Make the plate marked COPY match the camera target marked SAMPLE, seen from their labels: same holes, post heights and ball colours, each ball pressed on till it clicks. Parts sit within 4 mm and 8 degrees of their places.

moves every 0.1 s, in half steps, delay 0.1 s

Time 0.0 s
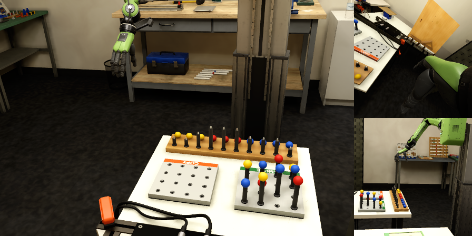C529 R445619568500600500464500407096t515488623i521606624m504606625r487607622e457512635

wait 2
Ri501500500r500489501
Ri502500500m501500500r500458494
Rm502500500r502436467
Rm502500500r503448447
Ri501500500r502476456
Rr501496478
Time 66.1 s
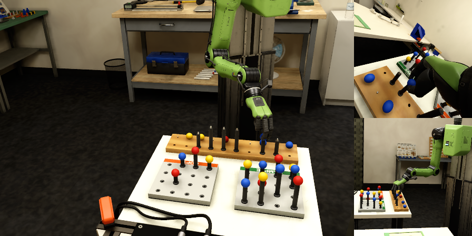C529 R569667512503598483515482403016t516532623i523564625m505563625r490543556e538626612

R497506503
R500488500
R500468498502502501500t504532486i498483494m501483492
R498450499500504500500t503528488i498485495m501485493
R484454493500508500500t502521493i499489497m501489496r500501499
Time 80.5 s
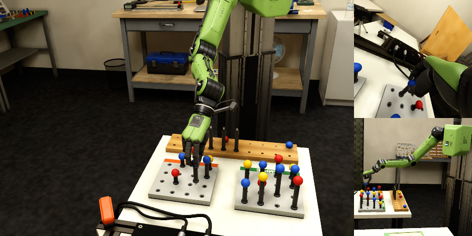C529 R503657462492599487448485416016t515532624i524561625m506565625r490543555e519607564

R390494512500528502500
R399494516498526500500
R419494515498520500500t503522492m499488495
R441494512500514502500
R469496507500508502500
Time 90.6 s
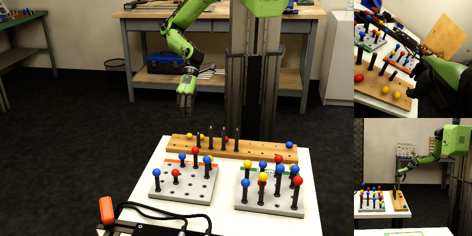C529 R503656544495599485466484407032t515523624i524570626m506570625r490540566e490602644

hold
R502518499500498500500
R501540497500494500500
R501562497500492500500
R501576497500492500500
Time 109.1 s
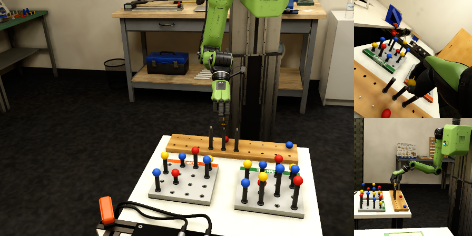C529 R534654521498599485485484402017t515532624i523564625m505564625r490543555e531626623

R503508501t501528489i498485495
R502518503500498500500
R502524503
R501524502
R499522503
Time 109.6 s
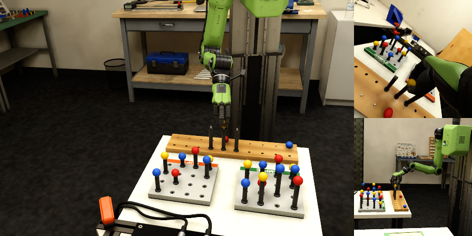C529 R534658521498599485486485402017t515532624i524564625m505564625r490543555e531626624

R497520502t501527489
R497522504
R496528505
hold
Rt504528488
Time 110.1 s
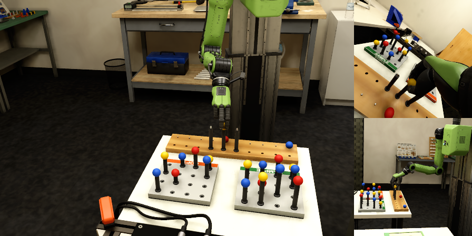C529 R534660521498598483486482403017t515532624i524564625m505565625r490543555e531626625

R497524502504500500500t504530487i497484494m500484493
Rt504531486i497483494m500483493
R497520502t504532485m500482492
R497506502t504533485i497482493
R498488501
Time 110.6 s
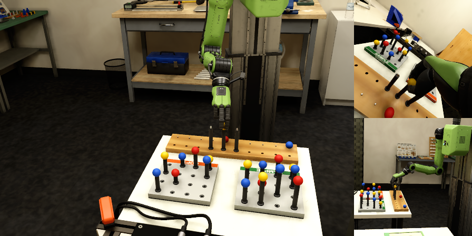C529 R534660521498599483486483402017t515533623i524565625m506565625r490543555e532626625

R500468500502502499500
R501446497500504500500t503533485i498483494m500483493
R499426498500504500500t503531486m500484493
R497414495500506500500
R486416483502510499500t502529487i498485495m499485493
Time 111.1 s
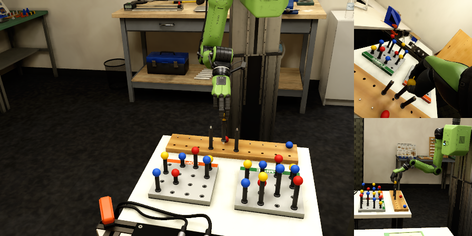C529 R534647521498599484483484403017t516532624i524564625m506564625r490543555e530626623

R475426468503514501500
R460448449500516500500t502528488i497486495m500486494
R447468434500518500500
R436486423501520502500
R432496419500520500500t502527489
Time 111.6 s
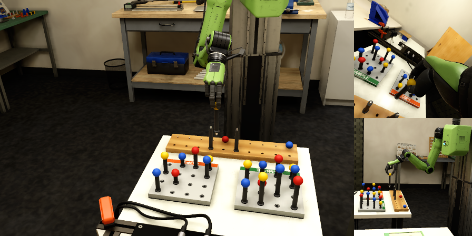C529 R525633509496599485470485406017t516532624i524564625m506564625r490543555e524624606

R431500417498518501500m499486494
R429500418498516501500
R430500420498514501500
R429500418498512501500
R431500417498510501500
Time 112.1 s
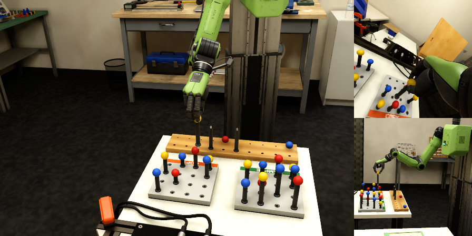C529 R507633487493599486456485412017t516532624i524564625m505564625r490543555e518616587

R431502417500510500500t502528488
R434510423
R438522430498504501500
R451544445498500501500
R464558461498498501500t502529487i498485495m500485493
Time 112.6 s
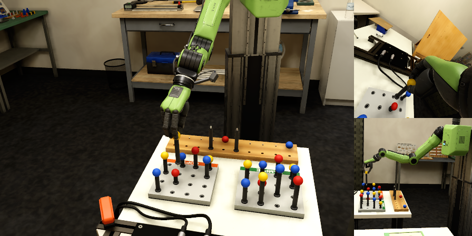C529 R490637466493599487450485415017t516532624i524564625m505564625r490543555e516604568

R479560479498496501500
R492550493
R498532501498496501500
hold
hold
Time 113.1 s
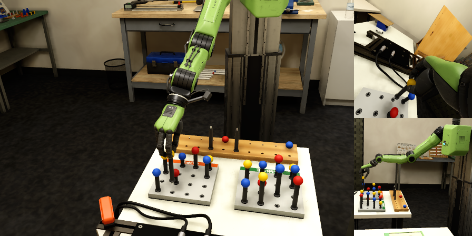C529 R486648462493599486452485413017t516532624i524564625m505564625r490543555e517599562

R500500500500500500500
hold
hold
R498512497
R497524495500498500500
R497530495t501528487
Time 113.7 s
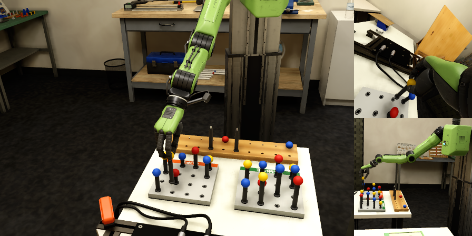C529 R486650462493599487452485413017t516532624i524564625m505564625r490543555e517598562

R499530498500498500500
R500528500500498500500
R503524501498498501500
R504522503498498501500t501529487
R505528509t501530487m500484493
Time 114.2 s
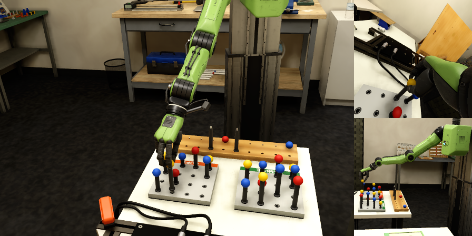C529 R486656461493599485454483413017t516533623i524564625m505565625r490543555e518596559

R500528509i497483494
R498510501t502531486m500483492
hold
hold
hold
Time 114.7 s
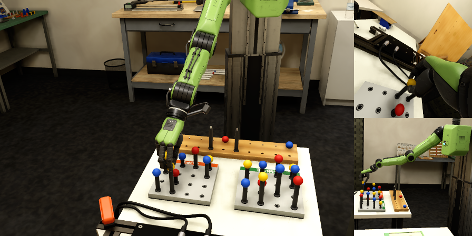C529 R486659462493599485455484412017t515533623i524564625m505565625r490543555e519597559

Rt501524491i498488496m500487495
Rt500508498i499496499m500496499
Rt500499500i500501500m500501500
Rt500498500i500502500m500502500
Rt500498500i500503500m500503500
Rt500497500i500504500m500504500
Rt500493500i500506500m500506500r500498505
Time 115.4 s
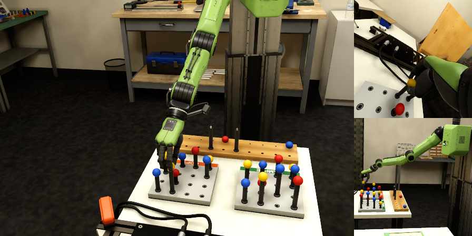C529 R486660462493599486455484412022t515529624i524567625m505567625r490543555e519597559

Ri500504500m501503500r500499505
Ri500501500m501501500r500500506
Rt500499501r500499506
R500496500
R500484500r500499504
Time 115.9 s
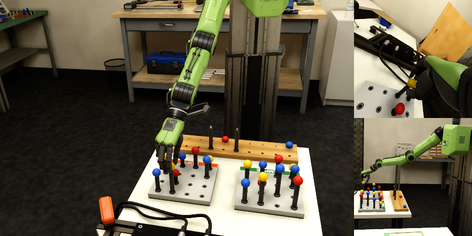C529 R486660462493599486455484412033t515523624i524571625m506571625r490542562e519597559

R501472502500502500500
R509466511r500500501
R520468528
R538480552
R553494574500496500500
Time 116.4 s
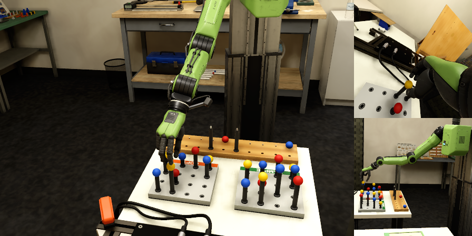C529 R488653465492599486454484413032t515523625i524571625m506571625r490541566e518602565

R561504585500494500500
R565506587502492499500
R568506588502490499500
R568506588502488499500
R568506588500486500500
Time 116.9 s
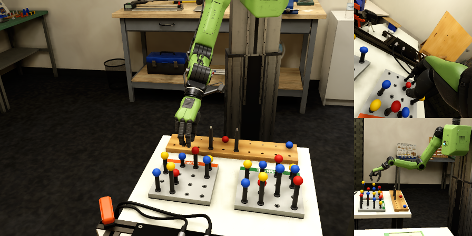C529 R503653486493599486459484410032t515523625i524571625m506571625r490541566e518617589

R568506588500486500500
R568506588502484499500
R568506588502484499500
R568508588502482499500
R567506586500480500500
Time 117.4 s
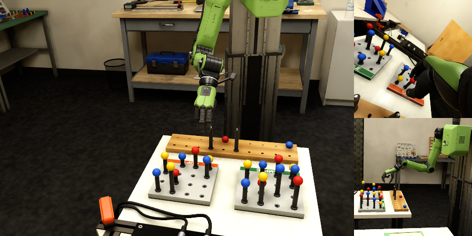C529 R520653510495599485471484406032t515523625i524571625m506571625r490541566e521624613

R566506585500480500500
R562506582502482499500
R551504566502486499500
R537502546500490500500
R522502522
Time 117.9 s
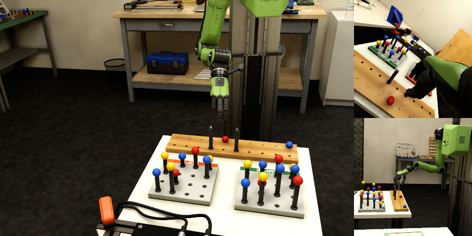C529 R535654531497599484487484402032t515523625i524571625m506571625r490541566e529625634

hold
R503502501
R503502501
R503502501500500500500
hold
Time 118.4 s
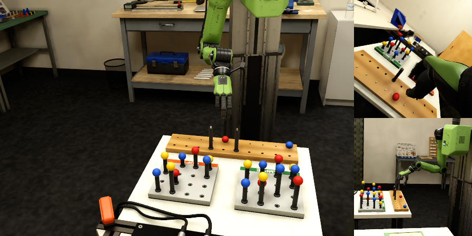C529 R537655534498599484489484402032t515523625i524571625m506571625r490541566e531624637

R500512500
R501530502500498500500
R501552502
R503572501500498500500
R502584499500498500500
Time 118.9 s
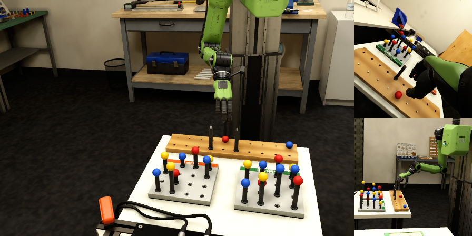C529 R538661534498599484490484402032t515523625i524571625m506571625r490541566e532624639

R500584500500498500500
R500570500
R500552500
R500530500
R500512500
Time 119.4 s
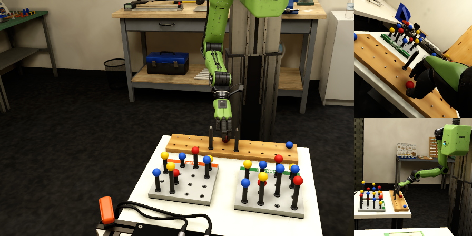C529 R538680534499599485492485402032t515523625i524571625m506571625r490541566e535625638

hold
R500500500500500500500
hold
Rt500506500i500492500m500492500
Ri500490500m500490500
Rt500506500i500495500m500495500
Rt500505500i500496500
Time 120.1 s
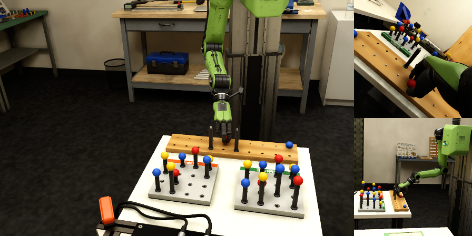C529 R538682534499599485492485402023t515527625i524565625m506565626r490541566e536625638

Rt500508498i499496499m500496498
Rt502521492i498489496m499488495r500500497
Rt504533485i497483493m499482492
Rt503526490i498486495m499486494r500500497
R500492500t502523492i498488496m500487495r500500497
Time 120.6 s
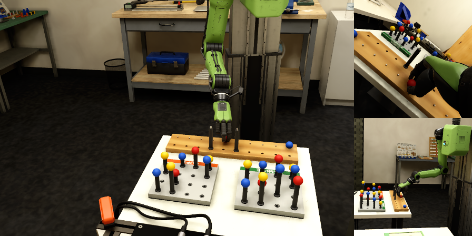C529 R538682534499599485492485402017t515531624i524563625m506564625r490541564e536625638

R500480500i497487496r500500497
R500458500i497488496m500488495
R496436497500502500500t502521492i498489496r500500497
R485418490500506500500t501520493m499489495
R469406478500510500500t501519494i498490497m500490496r500501497
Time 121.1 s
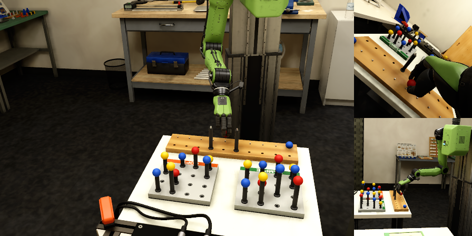C529 R538674534499599484491484402017t515531624i524563625m506563625r490541560e534625639

R455412465500516500500
R443430459500520500500t502521493i498489497m500489496r500501498
R446456461500518500500t502522492i498488496m499489495r500501499
R458482471500514500500
R474498482500508500500t502521492i498489496r500501499
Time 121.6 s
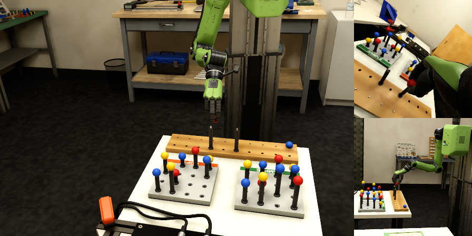C529 R526654526497599485478484404017t515530624i524562625m506563625r490542556e522624629

hold
hold
R498500501
hold
R500506500t501523492
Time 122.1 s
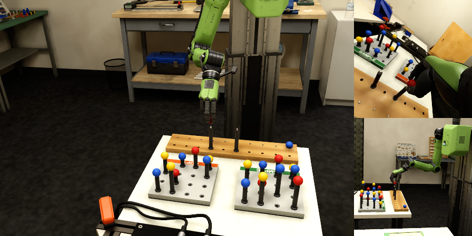C529 R523654524496599485474484405017t515530624i523562625m505563625r490543556e519623627

R499514498500498500500
R501522497
R502524499500498500500
R501522502500498500500
R499520503
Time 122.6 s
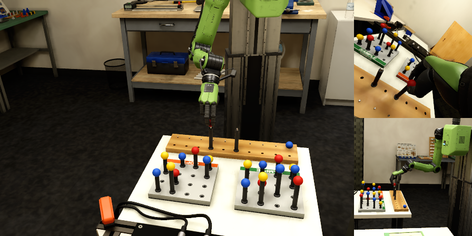C529 R523658523496599485475484404017t515530624i523562625m505563625r490543556e520623627

R498520501
R496524505t502526491i498487495m500487495
R495526503503500501500t503530488i498484494m500485494
Rt503534485i497482493m500482493
Rt504534484i497482493m500482492
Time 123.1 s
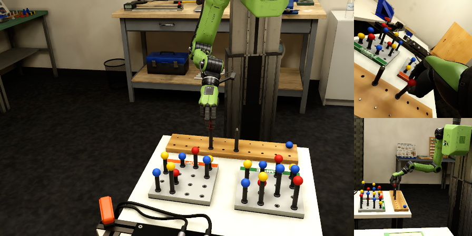C529 R523660524496598483477483404017t515531624i524563625m505564625r490543556e520623628

hold
hold
R497506502
R498486501504502500500
R499466498502504499500
R504452491500504500500t504532486i498483494m499484493
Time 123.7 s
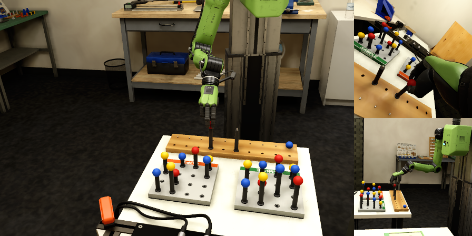C529 R523659524496599485476484404017t515531623i524563625m506564625r490543556e520623628

R513464463500500500500t504530487i498484494
R524482425500496500500
R529492397502494499500t503528489i497486495m500485494
R528494390500492500500t503527489m500486494
R523492391500492500500
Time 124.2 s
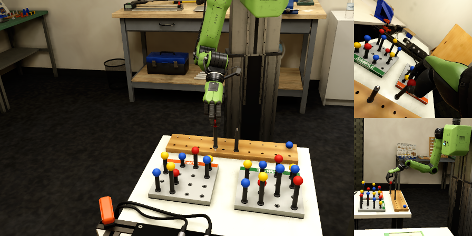C529 R527652510497599485477485404017t516531624i525562625m506564625r490543556e526625612

R515492391500494500500i497487495
R494490391498498501500t502526490m499487494
R474492393498504501500
R453492400498508501500
R437492407498512501500t503527489i498486495m500486494
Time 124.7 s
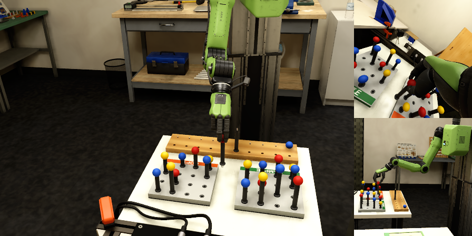C529 R528650481497599485480485403017t515531624i524563625m505563625r490543556e533619584

R429494414498514501500t503529488i498485495
R432494419500512500500t503530488m500485494
R443494436500510500500t503530487
R457494455498506501500
R474498478t502528488
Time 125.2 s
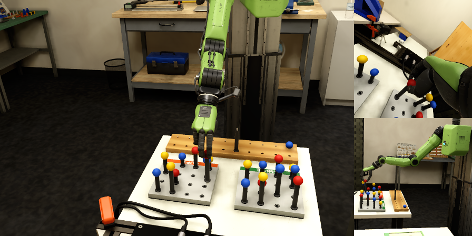C529 R513649459496599486471486406017t516531624i524563625m505564625r490543556e528603562

hold
Rt502527490m501486494
hold
Rt502526490i497486495
Rt502525490i498487495m499487494
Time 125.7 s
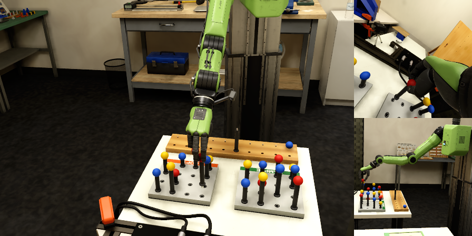C529 R509648456495599485470485406017t515531624i524562625m506564625r490543556e528600559

Rt502524491i498488496m499488495
R499506498
R497518495
R499526494
R499532498
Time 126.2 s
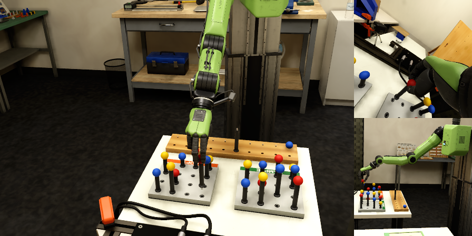C529 R509650456495599485469484406017t515531624i524562625m506564625r490543556e528599558

R500530500500498500500
R500526500
R501522502
R503522505
R504518507
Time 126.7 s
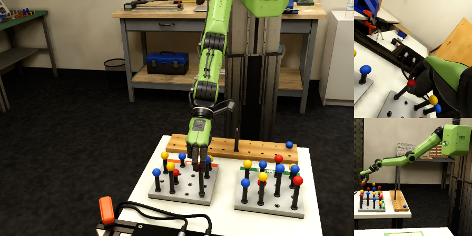C529 R509657455495599485470485406017t515531624i524563625m506564625r490543556e528597556

hold
hold
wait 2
Rt501513496i499494498m500494497
Rt500499500i500499500m500499500
Rt500499500i500502500m500501500
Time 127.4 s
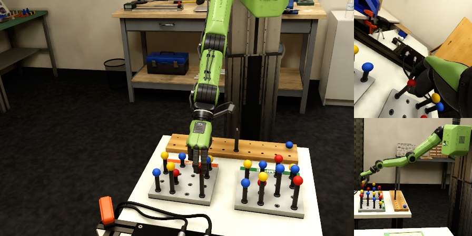C529 R509659456496599485471484406017t515531624i524563625m506564625r490543556e528598557

Rt500498500i500503500m500503500
Rt500497500i500504500m500504500
Rt500494500i500506500m500506500r500499502
Rr500499505
Rt500497500i499503500r500499505
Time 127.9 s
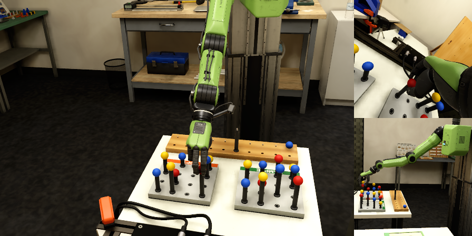C529 R509660456496599485470485406027t515526624i525567625m506568625r490543556e528598557

Rm501500500r500499505
Rr500499505
R502492499r500499505
R500478500
R506468506
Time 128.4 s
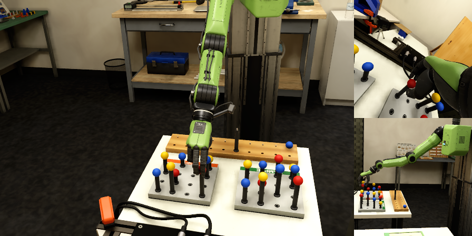C529 R509659456496599485471485406032t515523624i524570625m507570625r490541564e528598557

R518468515500498500500
R538480531500494500500
R558498550500490500500
R573514565500486500500
R580520570500484500500
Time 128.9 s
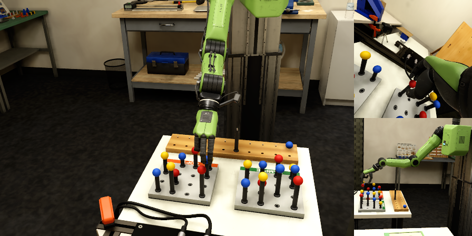C529 R516654462496599485474484405032t515523624i524570625m507570625r490540566e530608566

R585520569500482500500
R585518569500482500500
R581520574502482499500
R572520579502484499500
R565520587500486500500
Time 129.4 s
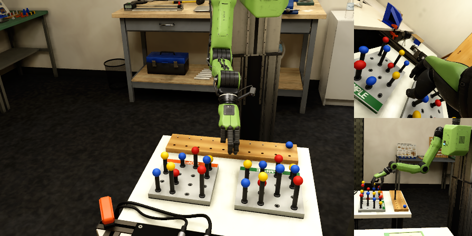C529 R537658481498599484489484402032t515523624i524570625m507570625r490540566e539621586

R555520593500486500500
R550520598500488500500
R550518598502488499500
R548520594502488499500
R545520589500490500500
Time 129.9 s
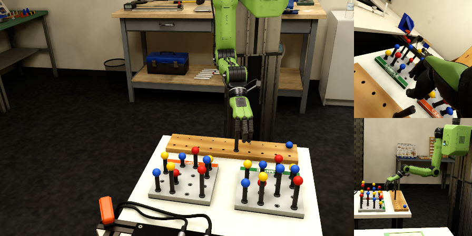C529 R552663506500599484502484401032t515523624i524570625m507570625r490540566e548627610

R538524573500492500500
R525530548
R514528524502498499500
R507516508
R503504501
